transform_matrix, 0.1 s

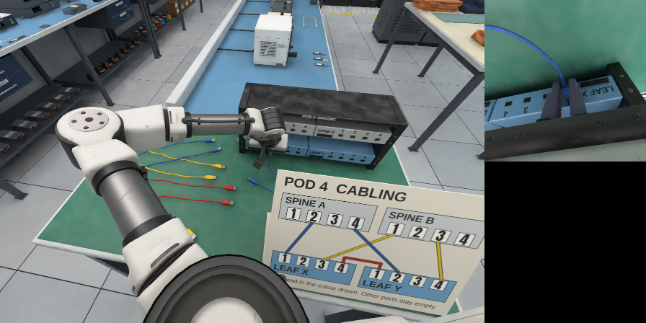R 721 -187 54, 40 -15 -90, 35 94 0, 13. Base. Head -10 50. Camera 247 -14 591, 63 -11 -77, -18 -98 0
matrix: -0.848 0.346 0.402 0.721 0.313 0.938 -0.147 -0.187 -0.428 0.001 -0.904 0.054; gripper: 0.013
base: 0.000 0.000 0.000
head: -0.177 0.872

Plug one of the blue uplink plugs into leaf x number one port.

matrix: -0.847 0.347 0.402 0.721 0.314 0.938 -0.149 -0.186 -0.429 0.000 -0.903 0.055; gripper: 0.024
